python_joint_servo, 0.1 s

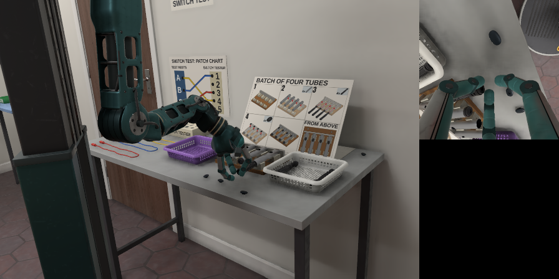R joints -45 -15 106 -44 -67 -96, 337 152 41, 21 15 -97, -89 43 -12, 20, tips 0 -18 152, 17 10 153, -15 9 153. Torso joints 788. Base. Camera 90 -818 458, 17 94 -29, 98 -20 -8
arm.servo_j([-0.790, -0.262, 1.854, -0.760, -1.174, -1.677])
arm.gripper.move(0.020)
arm.move_thumb(0.000, -0.018, 0.152)
arm.move_index(0.017, 0.010, 0.153)
arm.move_middle(-0.015, 0.009, 0.153)
torso.move(0.788)
base.move(0.000, 0.000, 0.000)

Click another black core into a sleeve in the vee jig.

arm.servo_j([-0.773, -0.195, 1.791, -0.755, -1.166, -1.689])
arm.gripper.move(0.010)
arm.move_thumb(0.000, -0.013, 0.152)
arm.move_index(0.013, 0.007, 0.153)
arm.move_middle(-0.010, 0.006, 0.153)
